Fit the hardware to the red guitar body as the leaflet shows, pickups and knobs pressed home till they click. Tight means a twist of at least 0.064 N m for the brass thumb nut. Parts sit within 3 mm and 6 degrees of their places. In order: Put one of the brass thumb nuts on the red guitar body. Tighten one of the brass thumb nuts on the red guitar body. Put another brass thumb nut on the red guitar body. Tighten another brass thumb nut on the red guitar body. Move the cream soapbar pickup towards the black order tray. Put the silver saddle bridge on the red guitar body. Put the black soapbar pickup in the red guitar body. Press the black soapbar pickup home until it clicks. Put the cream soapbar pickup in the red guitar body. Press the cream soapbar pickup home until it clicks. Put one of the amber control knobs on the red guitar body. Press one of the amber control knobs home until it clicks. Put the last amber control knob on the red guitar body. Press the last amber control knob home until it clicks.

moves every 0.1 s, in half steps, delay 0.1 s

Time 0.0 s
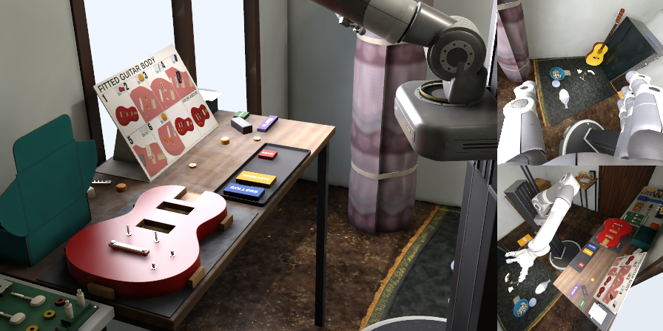C525 R597623743577554534557464427152t500408676i530590678m500590678r470590678e524559626

hold
B504500497
B515500488
B530499476
B543499465
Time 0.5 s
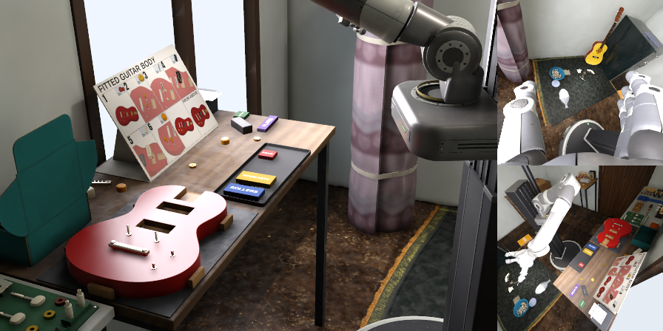C525 R596623743578554532556464425152t500408676i530590678m500590678r470590678e522559628

R496502502 B552498459
R500500500 B557498455
B558498454
B554498457
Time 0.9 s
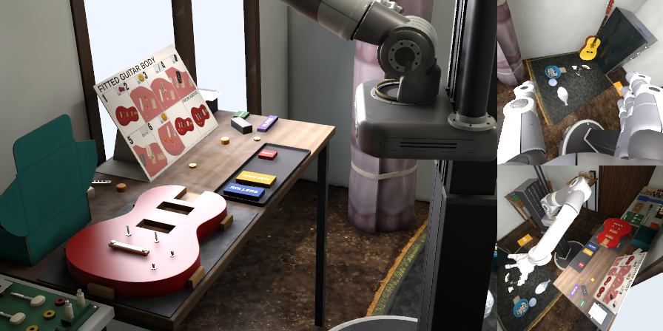C525 R591623747581554522545464419152t500408676i530590678m500590678r470590678e504559641

B546498462
B535499472
B521499484
hold
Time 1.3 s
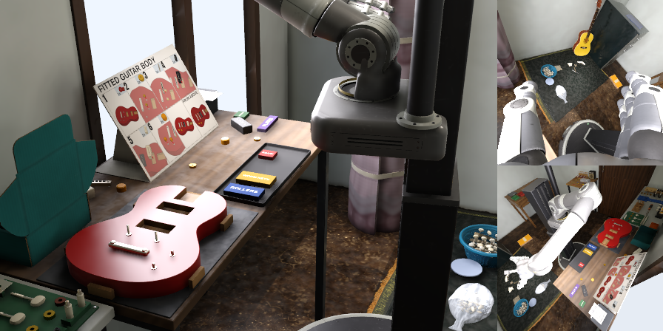C525 R587623751583554513537463414152t500408676i530590678m500590678r470590678e489559655

hold
B500500500
Ri500504499r500504499
Ri500514494r500514494
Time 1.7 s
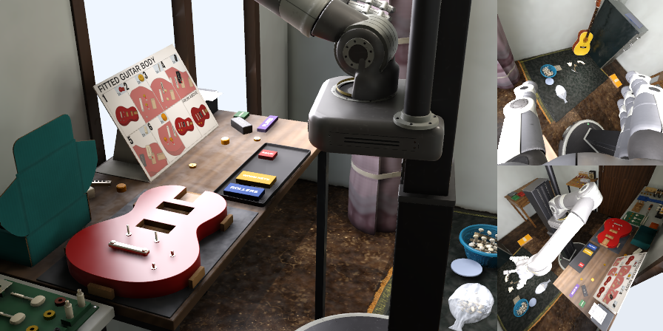C525 R588623750583554512536464414152t500408676i530590678m500590678r470590678e487559657

Ri500522488r500522488
Ri500520488r500520488
Ri500516489r500516489
Ri500514489r500514489
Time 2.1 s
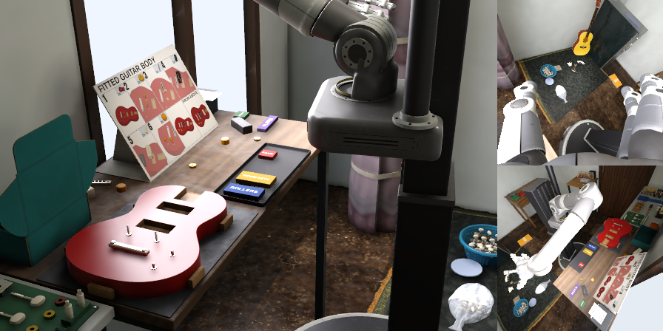C525 R588623751583554512536464414152t500407676i530612667m500590678r470612667e487559657

Ri500510491r500510491
hold
Rt500502500m500499500
R496502498499498506500t500510500m500490500
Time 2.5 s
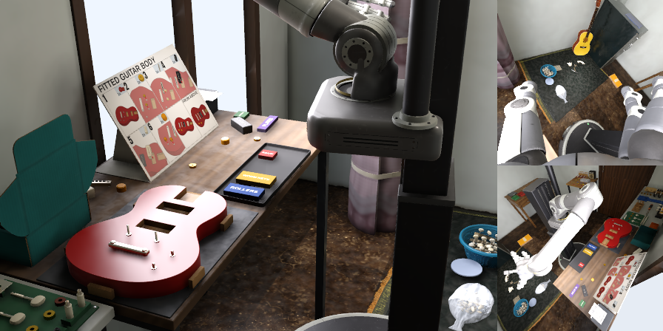C525 R588623751583554512536464414152t500407676i530624657m500590678r470624657e487559657

R491506494498494514500t500512500i500501500m500488500r500501500
R487508492498490521500t500511499m500489499
R484510492501488524500t500509499m500490499
R484510492499486526500t500507500m500489500
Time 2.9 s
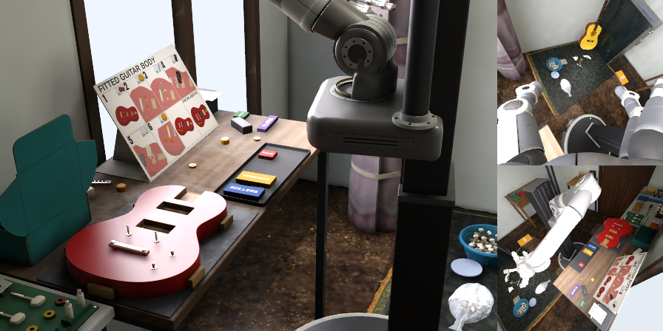C525 R585624750576563516545468417133t500420676i530626656m500576678r470626656e490552655

R483512490498486524500t500506500m500488500
R483512490500486523500t500507500m500488500
R481512492501486524500t500507500m500488500
R480512490501484524500t500508500m500488500
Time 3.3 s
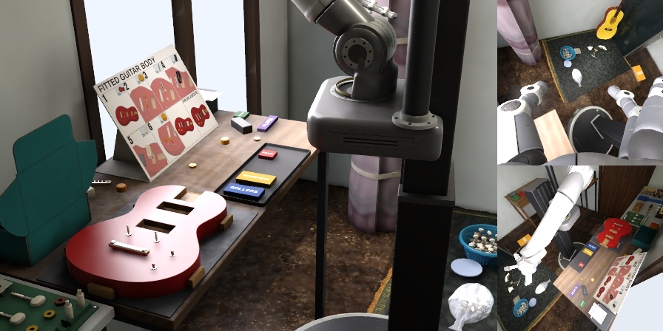C525 R581628748561575524559477423111t500428676i530625657m500562678r470625657e499537650

R483514490501484524500t500508500m500488500
R480516490501484524500t500509500m500488497
R479516488502484523500t500509500m500488492
R476518488502482523500t500510500m500487486
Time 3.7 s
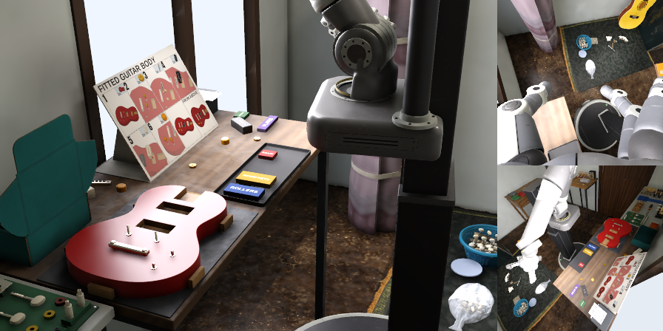C525 R576631746543585531571489430087t500437676i530625657m500547676r470625657e513524646

R473520488501482522500t500510499m500488485
R472522489503482520500t500510499m500489490
R468524487503480520500t500510497m500491496
R465526484504480519500t500512490m500497499
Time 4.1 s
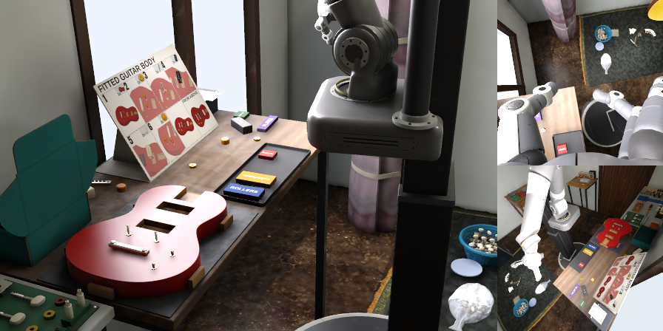C525 R569636744525589537581502441060t500448676i530625657m500531661r470625657e528515643

R461528482504478519500t500512486m500496500
R454530482503478518500t500512485
R450532483504478515500t500510490m500498500
R447536483503476510500t500508495
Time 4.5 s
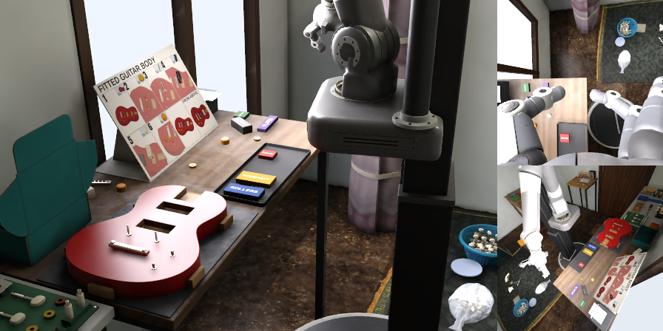C525 R560643740507590543588515455039t500464660i530625657m500526660r470625657e543510642

R446536481502478509500t500506499e532500516
R444536479502478506500t500497504i500499501m500494498r500499501
R439540479500478503500t500500502i500499500m500500499r500499500
R437542480497478500500t500502500m500501500
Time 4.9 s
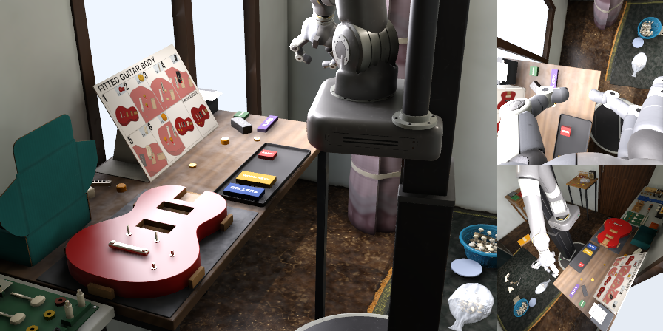C525 R547651736495589545594519471032t500468659i530625657m500524659r470625657e551510646

R433544481496478498500i500501499r500501499
R430544480495478496500t500503499i500503497r500503497
R430542480491478494500i500503497r500503497
R431540482487478492500i500505496r500505496
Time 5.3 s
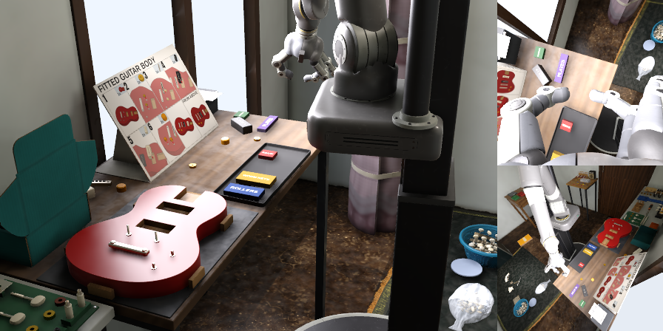C525 R532661731491591540598516487032t500471658i530621660m500526660r470621660e550513653

R435540484486478491500
R438538484486480491500i500505496r500505496
R444536485483482490500i500504497
R446534488480482490500i500501498
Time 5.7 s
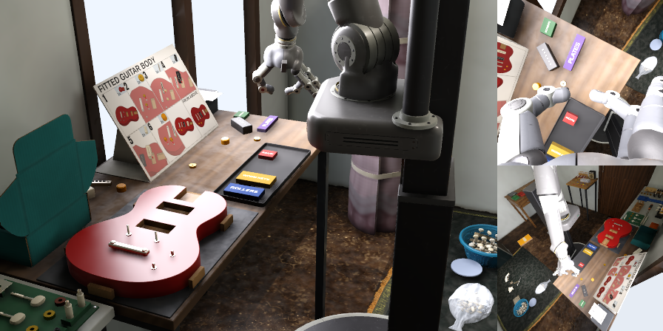C525 R518670728491596528600509501031t500471658i530624658m500526660r470624658e533519656

R449532489480482490500
R453532491480484490500i500501499
R454534489480484493500i500505496
R456536491480486493500i500505496
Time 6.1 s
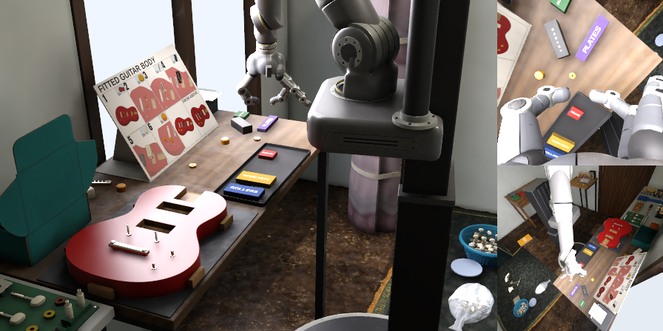C525 R507677725496599512599502513031t500471658i530621660m500526660r470625657e518528658

R465540494482488493500i500502498e469544528
R474542495488490497500
R488536497494496499500i500501499
R497528500
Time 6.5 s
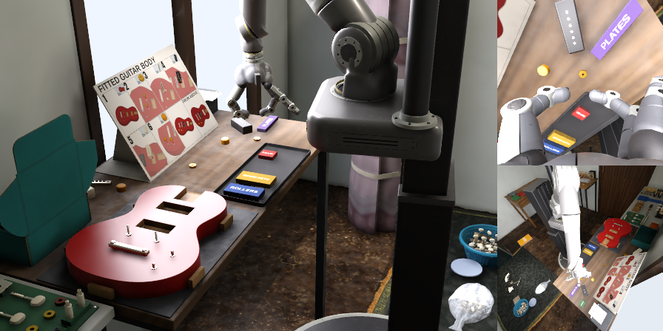C525 R500686723500600500598500522031t500471658i530622659m500526660r470625657e511537664

R500518500
R503510500
hold
R500500500
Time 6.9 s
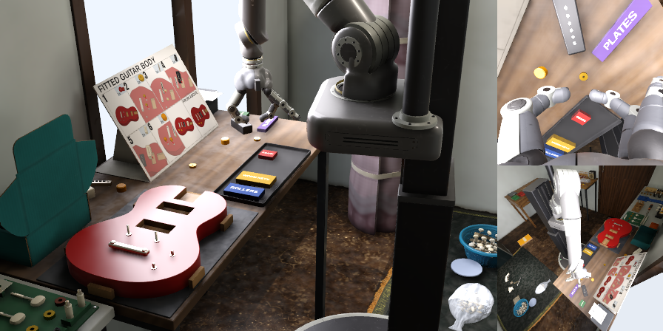C525 R500690723500600500598500521031t500471658i530623658m500526660r470625657e509540667

hold
hold
R508520507
R514538515500498500500
R511546512
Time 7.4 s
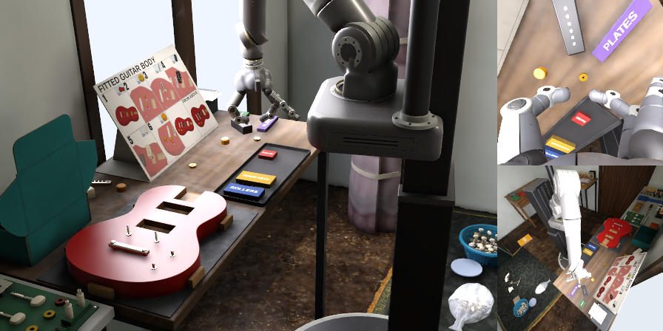C525 R501691724500600500598500521031t500471658i530623658m500526660r470625657e509541668

R504544505
R499538498
R499530498
R500524500
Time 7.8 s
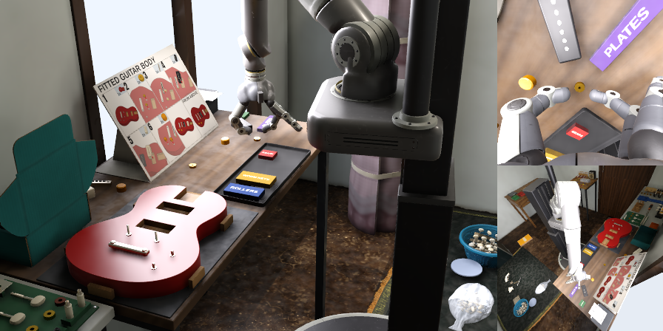C525 R502701725500600500597500522031t500471658i530623658m500526660r470625657e509548673

R503518500
R502512499
R499506498
R498504501
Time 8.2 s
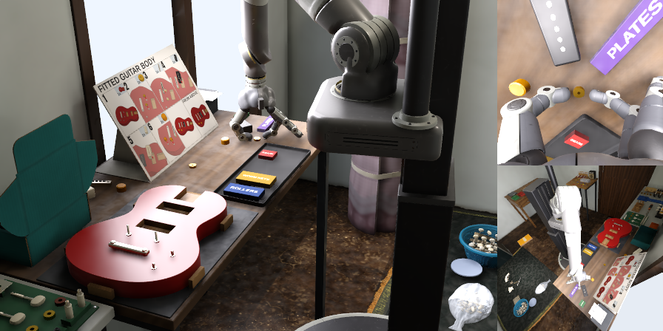C525 R502705725500600500597500522031t500471658i530623658m500526660r470625657e508551676

hold
R500500500
hold
Rt500504500i500501499m500496500
Rt500505500m500495500
hold
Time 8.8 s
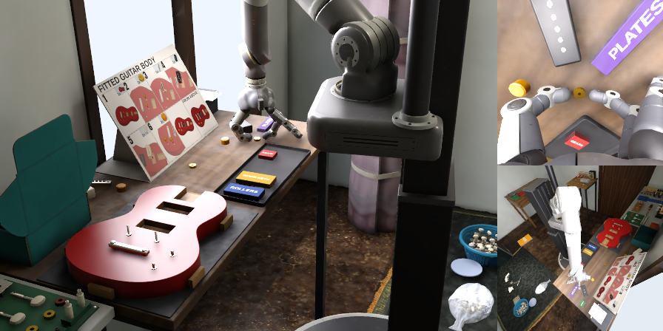C525 R502706725500600500597500522030t500472658i530623658m500525660r470625657e508551676

Rt500504500i500502498m500495500
Rm500495500
Rt500503500m500495500
Rt500503500m500495500
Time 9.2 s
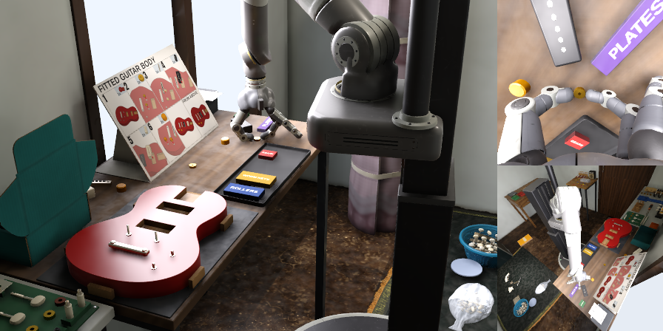C525 R502706725500600500597500522019t500477658i530622659m500519660r470625657e508551676

Rt500499500m500500501
Rt500501499i500502498m500498499r500498501
R500502500t500502498i500498502m500496497r500495505
Ri500495504r500493506
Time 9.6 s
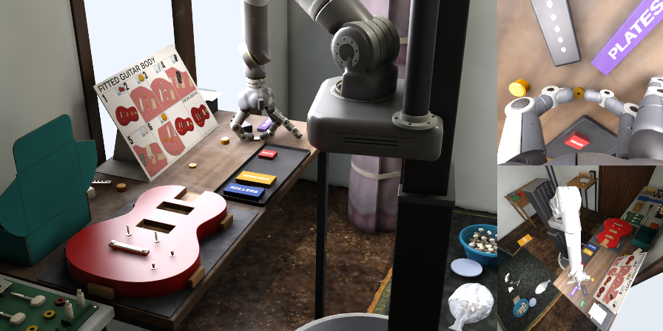C525 R502706725500600500598500522016t500478658i530622660m500517660r470623658e508551676

Rt500503499i500494505m500495498r500492506
Ri500494505r500492506
Ri500495504r500492506
Rt500503499r500492506
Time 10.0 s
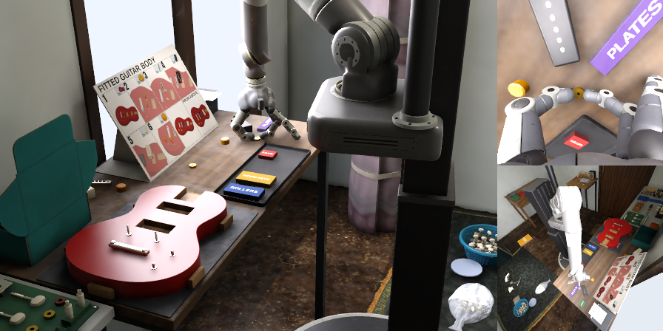C525 R502705725501600500598499522014t500478658i530618663m500516659r470617663e508551675

Ri500496503
R499502498
R499496498i500496503r500492505
R499488498
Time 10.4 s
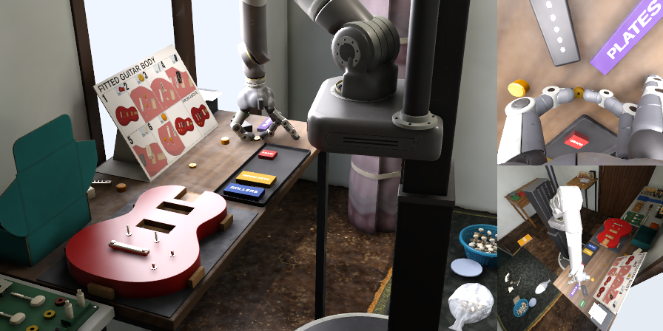C525 R502705725501600500597499522013t500479658i530616665m500515659r470615665e507551675

R500476500t500504499i500497502m500495499r500493505
R500466500t500504498i500497502m500495498r500492505
R500462500i500496503r500492505
R500462500t500505498i500494504m500494497
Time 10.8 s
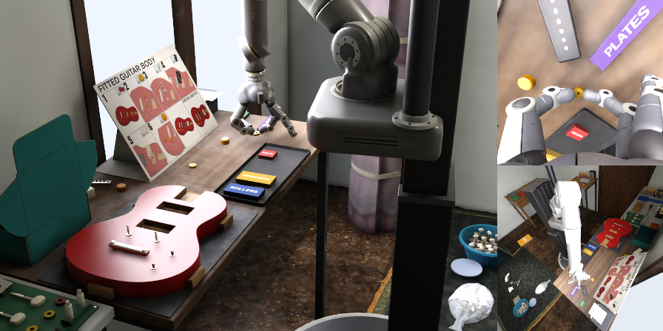C525 R502699725500600500597500522013t500479658i530611668m500515660r470605671e508548673

R500476500i500495503r500495502
Ri500498501
Ri500498501r500497501
Ri500496502r500496502
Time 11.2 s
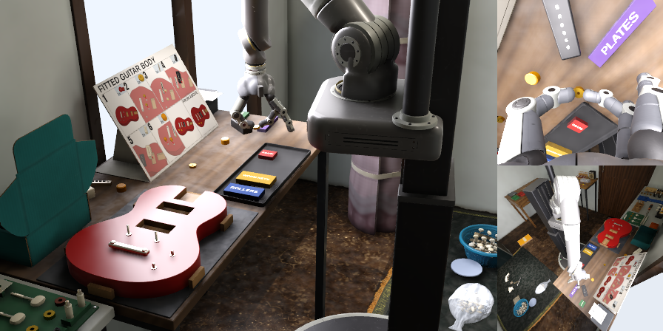C525 R502695725500600500598500522013t500479658i530606671m500515660r470599674e509544670

R500496497
R494482485502494503500i500496502
R487468470508488507500i500496502
R481468452514482512500
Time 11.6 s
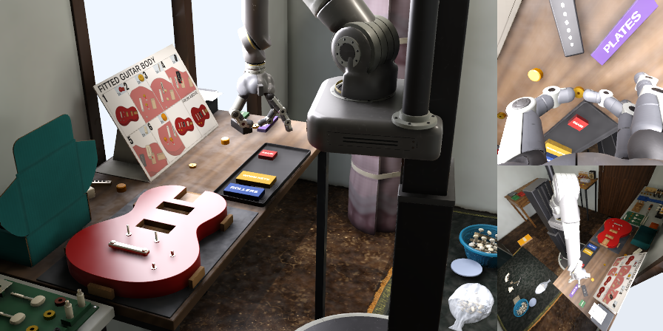C525 R501693723498600502597501525013t500479658i530602673m500515660r470595676e510542669

R476480438518478514500i500496502
R475488431518476514500
R472492426517472512500
R469492423518470511500
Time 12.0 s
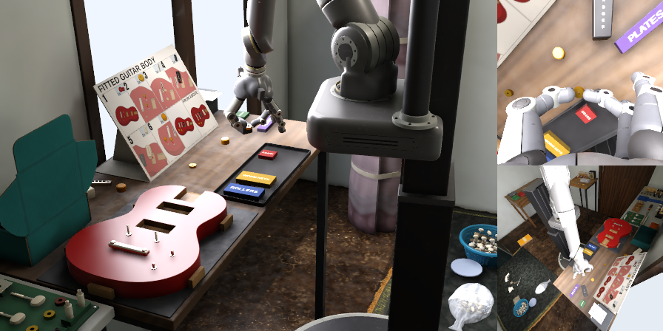C525 R496688709487598513590506542013t500479658i530598675m500515660r470595676e520531665

R466492418519470508500
R464494412516470505500
R460494407512468503500e491492484
R458494404510466500500
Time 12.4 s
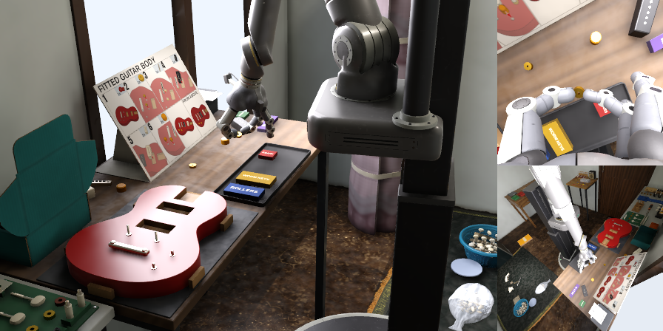C525 R488687691478595522578503563013t500479658i530598675m500515660r470595676e529527666

R459494403506466495500
R463494401504466492500
R463494401501466492500
R464494399500466490500
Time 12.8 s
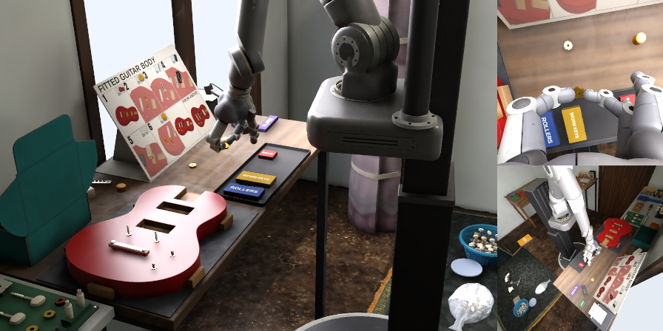C525 R479685669476595521558497581013t500479658i530598675m500515660r470595676e520524655

R465492401497466490500
R466490398497466492500
R468490398496466495500
R471490399496466498500
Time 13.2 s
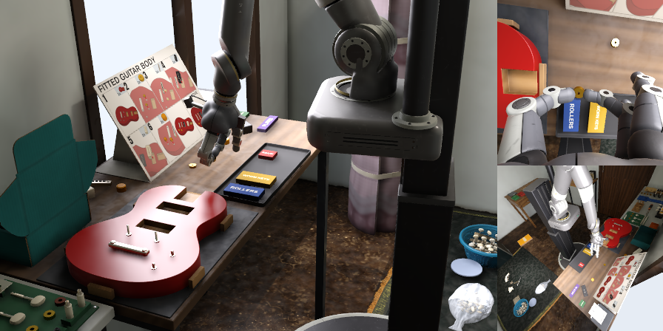C525 R471684646478596514535495594013t500479658i530598675m500515660r470595676e511521637

R471490399497466500500
R471490399497466502500
R470490397498466504500
R471490399498466504500
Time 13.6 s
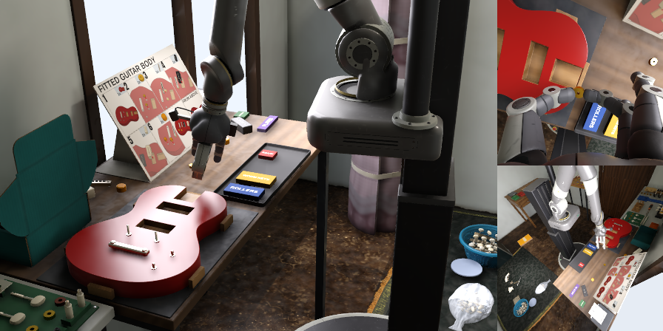C525 R465682624475597506509496600013t500479658i530598675m500515660r470595676e509520624

R471488402500468503500
R475490416501472502500
R479492433502478499500
R481494442500482497500
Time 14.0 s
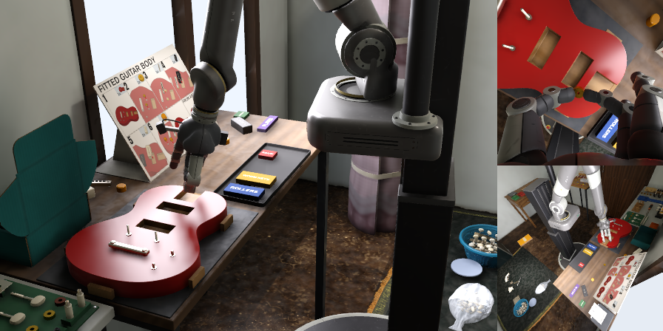C525 R459680604473596501486495599013t500479658i530598675m500515660r470595676e508519611

R483494448500482497500
R485496456502484496500
R485496461502488496500
R485494461504488495500
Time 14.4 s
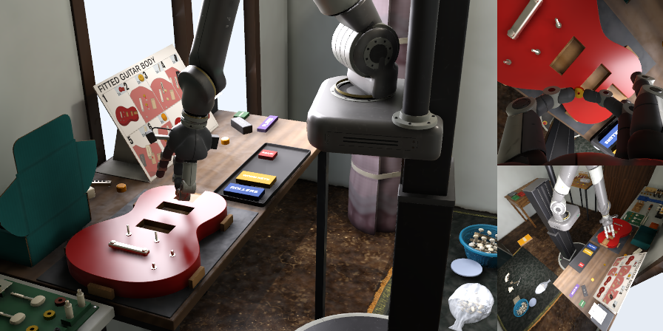C525 R455679593475597498474495596013t500479658i530598675m500515660r470595676e510520596

R487496462504488495500
R485496454504484492500e509514446
R475494436505478486500e506522435
R469494423506474481500
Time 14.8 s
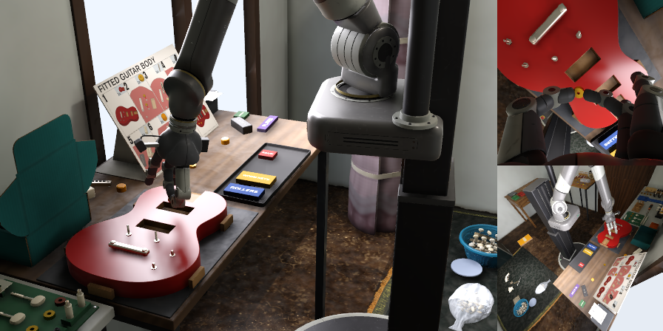C525 R452678583481598498463494593013t500479658i530598675m500515660r470595676e512522583

R471498422506472478500
R475504434504476479500
R480514450501482484500
R486524468500488490500
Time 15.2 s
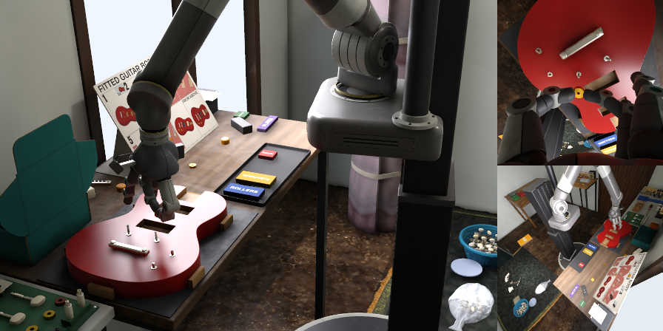C525 R446678567497600500445498584013t500479658i530598675m500515660r470595676e510530569

R494528485
R499524496
R501516502
R500508503
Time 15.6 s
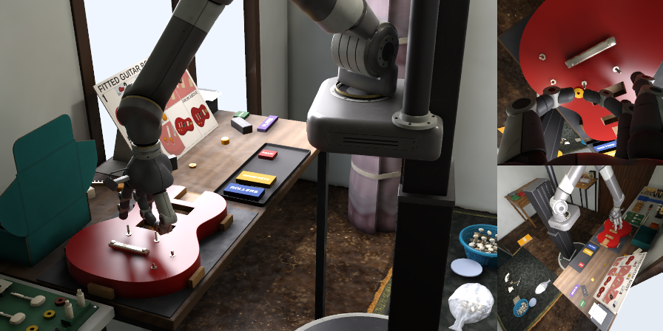C525 R445683564500600500442500581013t500479658i530598675m500515660r470595676e506536566

hold
hold
hold
R501500502
R499502506
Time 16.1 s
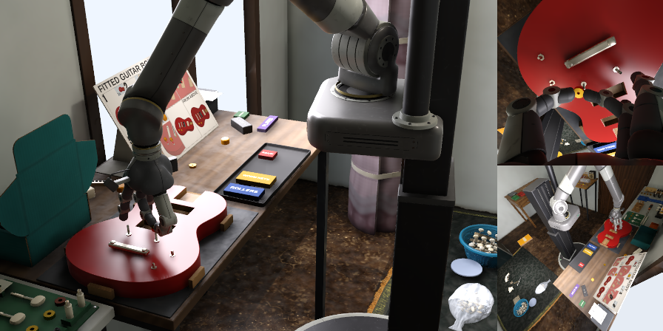C525 R445684564500600500442500581013t500479658i530598675m500515660r470595676e505536566

R496504508
R496506511
R496504511
R496506508
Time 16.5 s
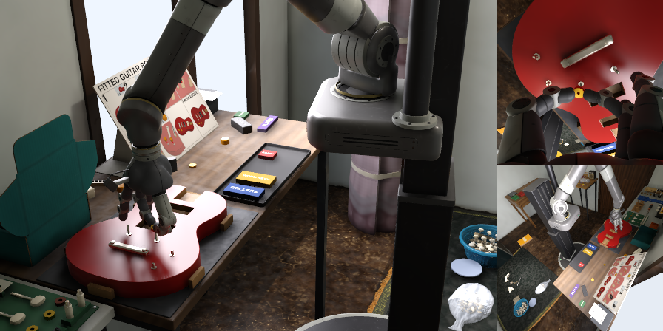C525 R444685566500600500442500582013t500479658i530598675m500515660r470595676e504537567

R498508504
R500510500
R500510500
R500510500
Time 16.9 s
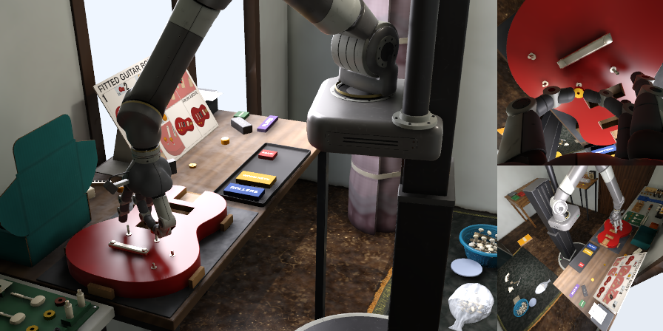C525 R444687566500600500442500581013t500479658i530598675m500515660r470595676e502538567

R500510500
R500512500504498502500
R500512500508498504500
R500512500509500506500
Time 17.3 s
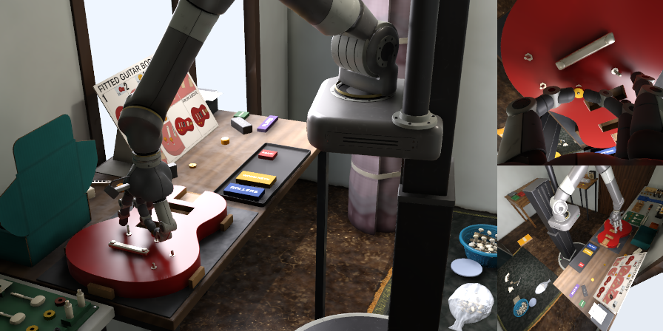C525 R444689567499600502441498581013t500479658i530598675m500515660r470595676e502540566

R500514500508500507500
R500514500506500505500
R500510500505500504500
hold
